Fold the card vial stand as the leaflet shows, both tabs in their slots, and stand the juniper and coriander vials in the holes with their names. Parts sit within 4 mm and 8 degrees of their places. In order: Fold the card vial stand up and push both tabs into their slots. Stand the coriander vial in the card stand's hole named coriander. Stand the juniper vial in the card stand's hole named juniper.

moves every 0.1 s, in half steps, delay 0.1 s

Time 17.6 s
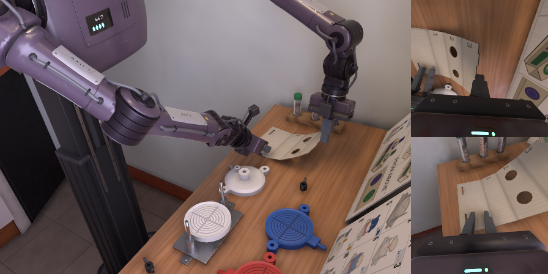C536 R528682481555569547565500424020e452590398 L565662462482597484576504435000e528562518

L441478549521502525500e510480486
L440498550522504526500e510482472
L453526542521504525500e511498443
L468550528518504521500e507516415
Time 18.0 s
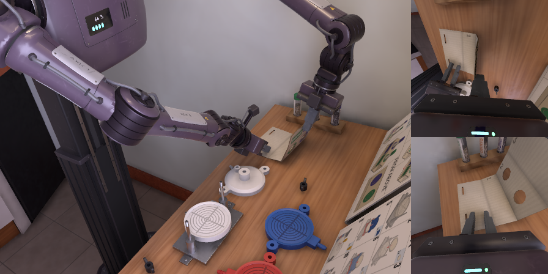C536 R528682481555569547565500424020e452590398 L554662472464593499572527436000e530559513

L484570512514502515500e496532401
L495572503e488544410
L493532507503502501500e495522466
L486488511502502499540
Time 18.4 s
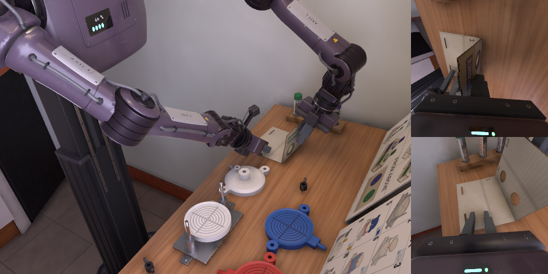C536 R528682480555569547565500424020e452590398 L552674473458591505569536437000e529564499

L484472515499500498540
L484472515496500498540
L484480515499500498540
L481488515500500500540
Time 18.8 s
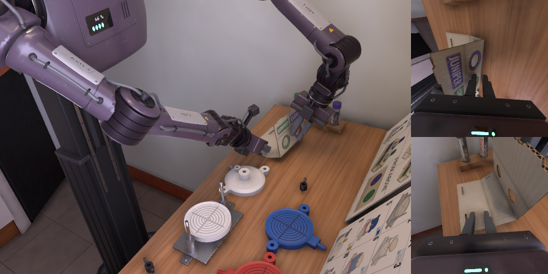C536 R528682481555569547565500424020e452590398 L549669476460591504570534437027e530560510

L479496516500500500540
L479500518501500502540
L475506521501500502539
L474508522
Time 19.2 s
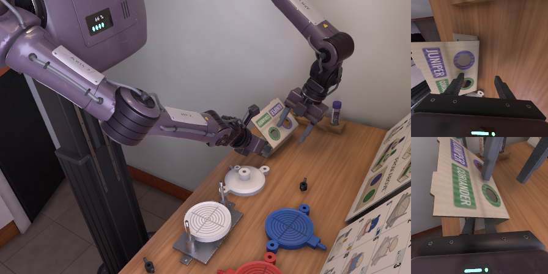C536 R528682481555569547565500424020e452590398 L545669480459591504569534437085e530559516

L470508527501500502500
L464504533
L461500535501500502500
L461498535
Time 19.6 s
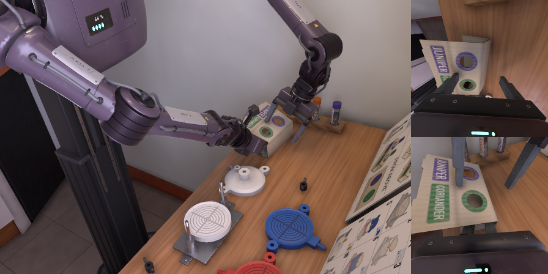C536 R528682481555569547565500424020e452590398 L537670486458591505569535437095e528558524

L463500531494500494500
L468506528485500484500
L479518518480500477500
L490528506477498475497
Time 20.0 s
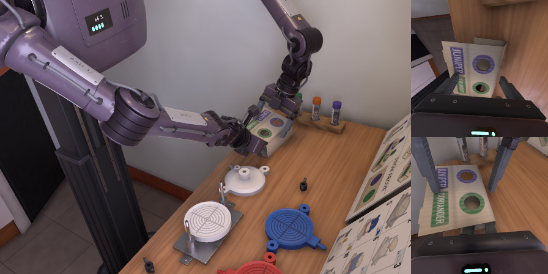C536 R527682481555569547565500424020e452590398 L531671492468595497572522434095e522556539

L499534498476500473500
L501536497478500476487
L504526495485500484500
L507514493493500493478
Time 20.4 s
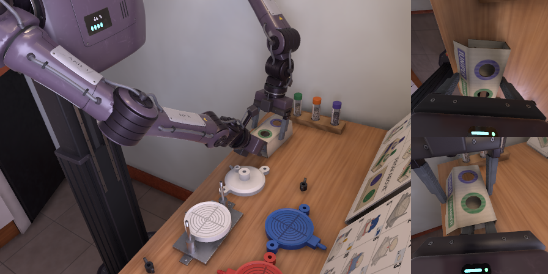C536 R527682481556569547565500424020e452590398 L532677491484597482574500433083e516555547

L505508497
L500504500501500502490
L503500498
L502498499
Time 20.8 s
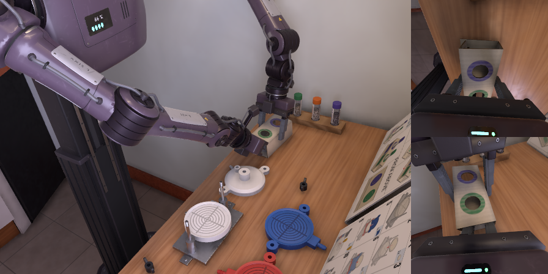C536 R528682481555569547565500424020e452590398 L533677490484597481574499433066e517555547

L502498499
L502498499501500502497
hold
hold
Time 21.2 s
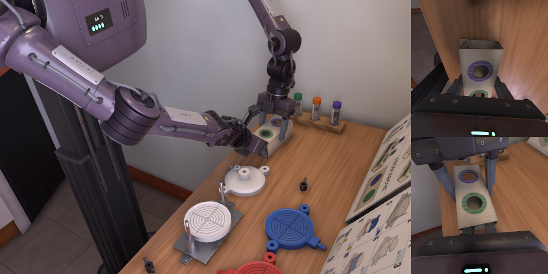C536 R528682481555569547565500424020e453590398 L534677489484597482574500433065e517555546

R492522491504500495500 L496504505
R491522489510500486500 L493508507
R491522489506500491500 L491512508502500499500
L493516507
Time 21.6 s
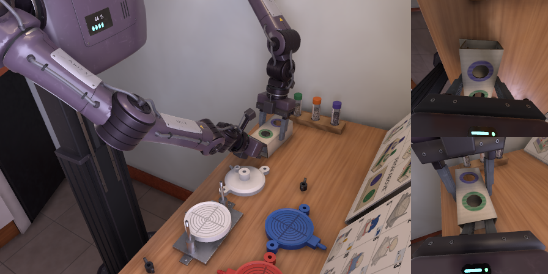C536 R527682480561561552565500424020e450593397 L533677490485597481574498433065e517555547

L496520505
L498522501
L498520501
R492522491495500503500 L502520499
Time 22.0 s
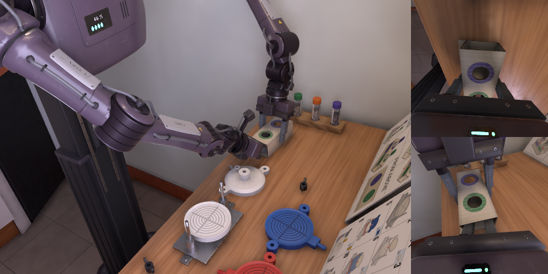C536 R528682481561560552565500424020e450593397 L534680489485597480575498434065e517557546

L502522496
L504520495
L504516495
hold
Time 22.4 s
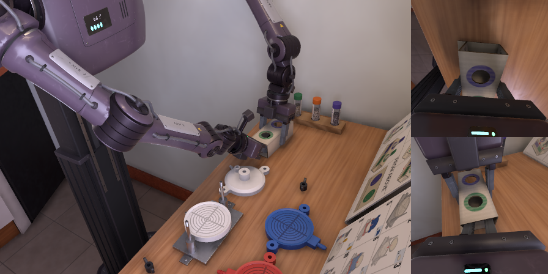C536 R527682481561560552565500424020e450593397 L534682489485597482575499434066e518558544

hold
hold
L499502498501502502521
L496496500
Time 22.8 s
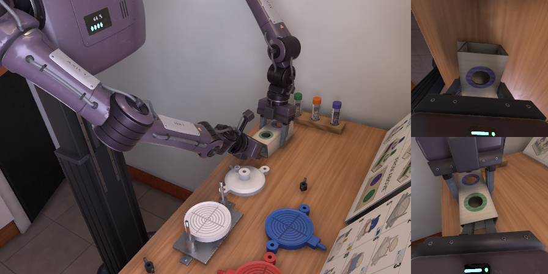C536 R528682481561560552565500424020e450593397 L534682489484597482575499433065e518558544

L496494500
L497486499
L498468501
R490520492 L501448502
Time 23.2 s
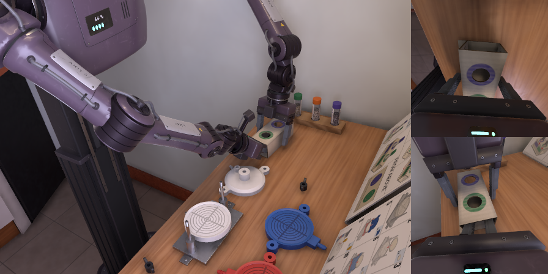C536 R528682480561560552565500424020e450593397 L534679489484597482574500433086e517556545

R490510492 L506428506503506493500
R492500491 L511418514507512488500
R486492485 L520430523508520483500
R475482480 L526448529510524479500
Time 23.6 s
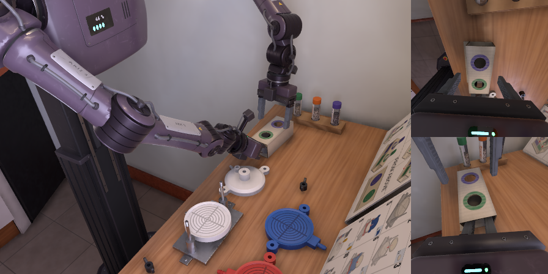C536 R526681479560562550565500424020e450592394 L537663493491599487568497426086e513549553

R464472471 L528462532512526478500
R457466466 L530468533514526477464
R453458464 L533476536514526477500
R456450464499500503500 L536484538511526476500
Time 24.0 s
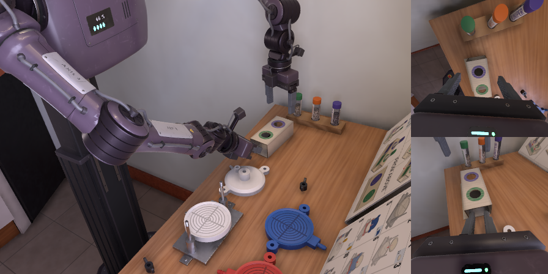C536 R518674472560562550565500424020e448588380 L544656500506600497551494414086e509545557

R460444467 L539492542511526476500
R462440470498500501500 L537496543513526475500
R463438472497498502500 L540498543513524475500
R463438472 L541500542511524476500
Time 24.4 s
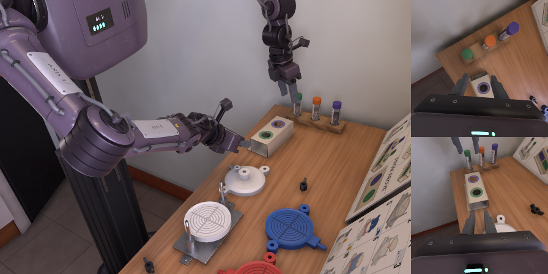C536 R509661465558564549565500424020e445580366 L553655510524597503532495405050e505543561

R464438471499500503500 L540502541511524476500
R464438471498500504500 L536500538512524478500
R468444476 L527500530508518483500
R472454478498498501500 L517498520504512488500
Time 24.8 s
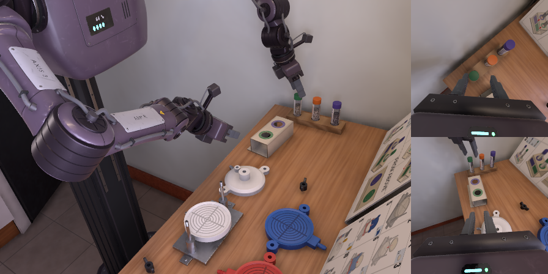C536 R502648459557566549565500424020e441573356 L562655518539592505515499401050e502542564

R479464482 L508498509503506493500
R485476488 L500498504
R492488495 L498500501
R496496498
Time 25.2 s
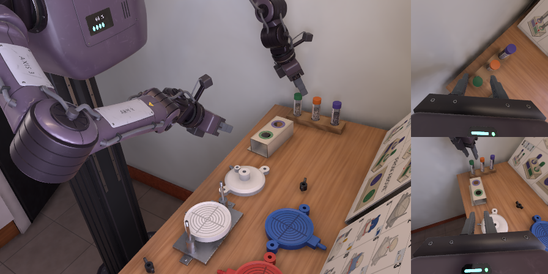C536 R499642456557567549565500424020e439569352 L563655519542591505512500401050e501542564

hold
hold
L497514499
L497530502
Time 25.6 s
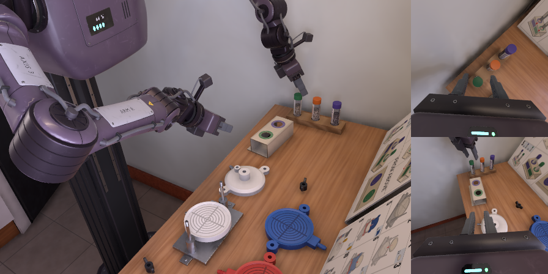C536 R499642456556567549565500424020e439569352 L563657520542591505512500401050e502542564

L498542504
L500546504
L498540501
L497530502
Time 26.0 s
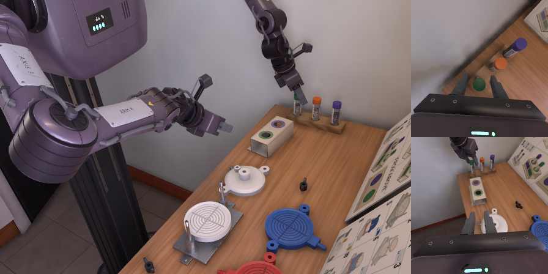C536 R499642456556567549565500424020e439569352 L564666520542591505512500401050e506546560

L498514501
hold
hold
L497498499500500500473
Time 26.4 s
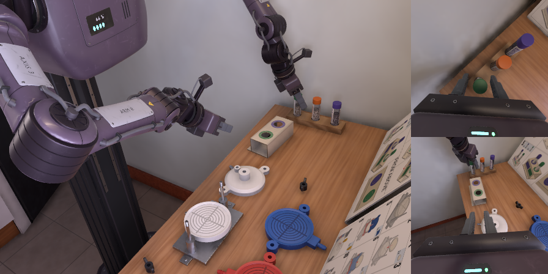C536 R499642456556567549565500424020e439569352 L564669521542591505512500401050e506547560

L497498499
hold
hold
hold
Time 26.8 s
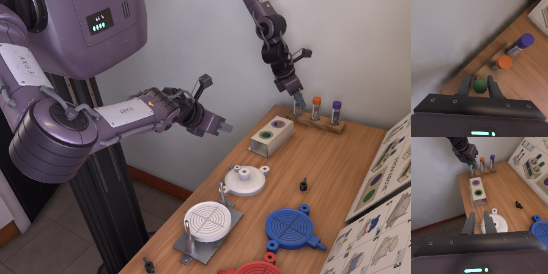C536 R499642456556567549565500424020e439569352 L564669521542591505512500401026e506547560

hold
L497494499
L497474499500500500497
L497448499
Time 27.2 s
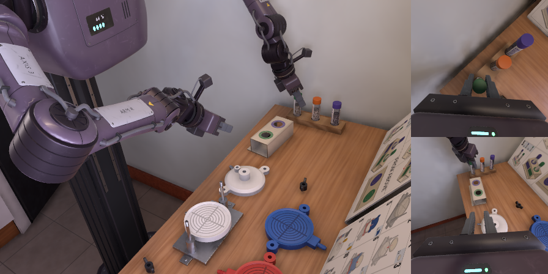C536 R499642456556567549565500424020e439569352 L564666521542591505512500401026e505546560

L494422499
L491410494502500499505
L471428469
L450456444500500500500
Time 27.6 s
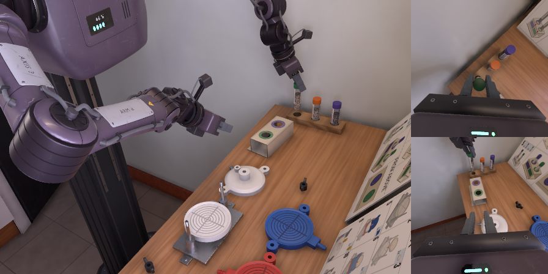C536 R499642456556567549566500424020e439569352 L561650518542591505512500401026e499540566

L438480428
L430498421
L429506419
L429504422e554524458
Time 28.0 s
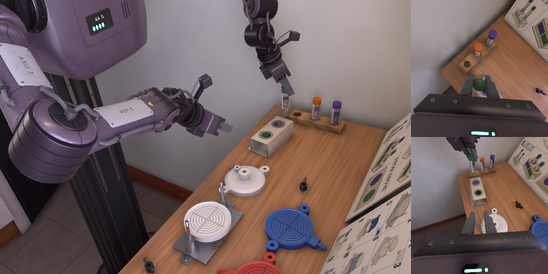C536 R499642456556567549565500424020e439569352 L547648501542591505512500401026e504543562

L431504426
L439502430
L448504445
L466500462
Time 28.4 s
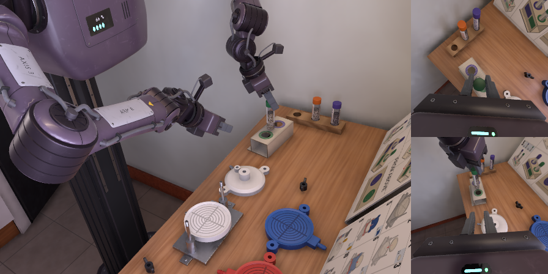C536 R499642456556567549565500424020e439569352 L534649486542591505512500401026e516549550

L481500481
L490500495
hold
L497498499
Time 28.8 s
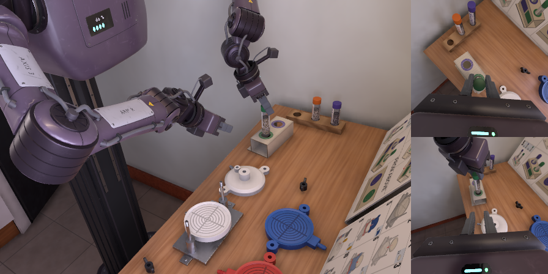C536 R499642456556567549565500424020e439569352 L531649484542591505512500401026e518551547

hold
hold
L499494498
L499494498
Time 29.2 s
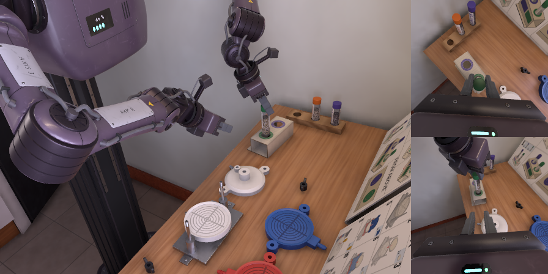C536 R499642456556567549565500424020e439569352 L532649484542591505512500401026e518551547

L497508499
L497526499
L497540499
L497548499
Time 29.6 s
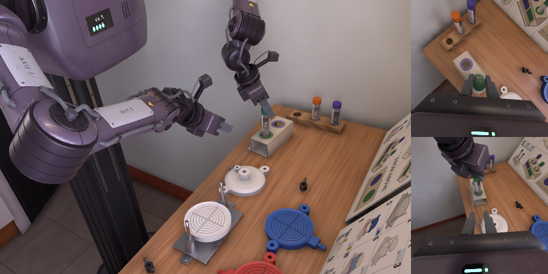C536 R499642456556567549565500424020e439569352 L532654484542591505512500401026e518553545

L497546499
L497538499
L497524499
L497510499
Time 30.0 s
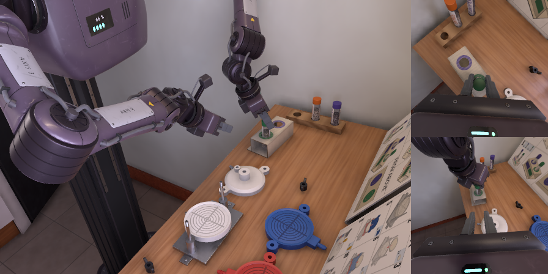C536 R499642456556567549565500424020e439569352 L532663484542591505512500401026e519556544

hold
L496502500
hold
hold
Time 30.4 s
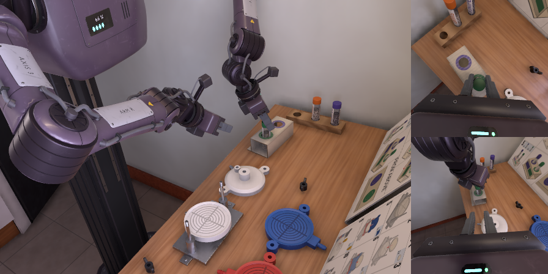C536 R499642456556567549565500424020e439569352 L532663484542590505512500401026e519556543

L497498499500500500500
hold
hold
hold
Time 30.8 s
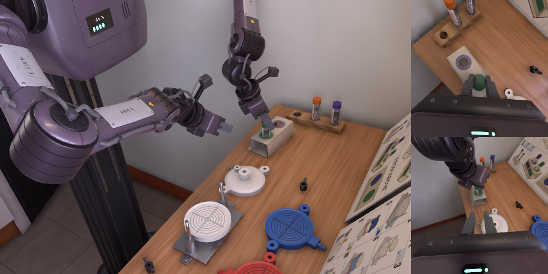C536 R499642456556567549566500424020e439569352 L532663484542591505512500401026e519556544

L497498499500500500524
hold
hold
hold
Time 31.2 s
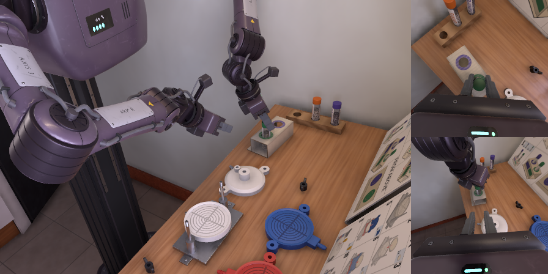C536 R499642456556567549565500424020e439569352 L532663484542591505512500401030e519556544

hold
hold
L497490499
L496468500
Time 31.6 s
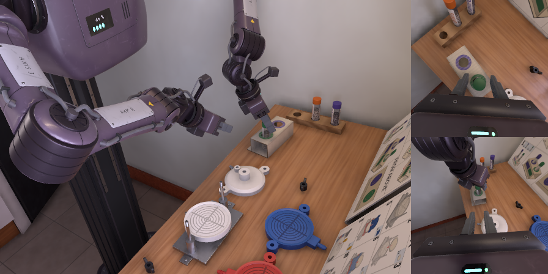C536 R499642456556567549565500424020e439569352 L532663484542591505512500401050e519555544

L509454503
L542456514
L572468523
L591484527
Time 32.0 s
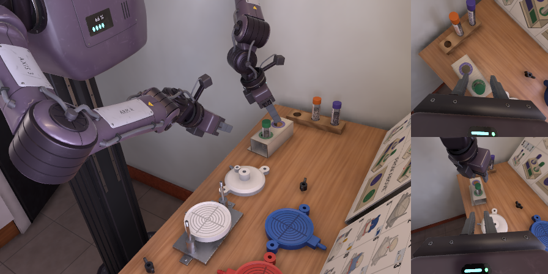C536 R499642456556567549565500424020e439569352 L541654486542591505512500401050e516550549

L599498529
L599502529
L598500530
L598498530
